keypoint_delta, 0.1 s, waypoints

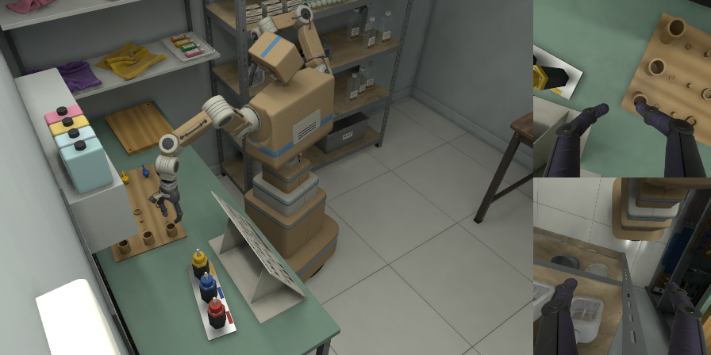R -37 1162 2005, 0 100 0, -68 0 -73, 126, tips 0 -74 146, 0 74 147. L -369 1247 1128, -8 99 -14, -80 2 60, 38, tips 0 28 146, 0 -27 147. Base. Camera 1400, 0 68 73, 100 1 0

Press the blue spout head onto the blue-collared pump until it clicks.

R501500499499500500499499500i500500500 L453518599498498483495498495t500500500i500500500 B500500500
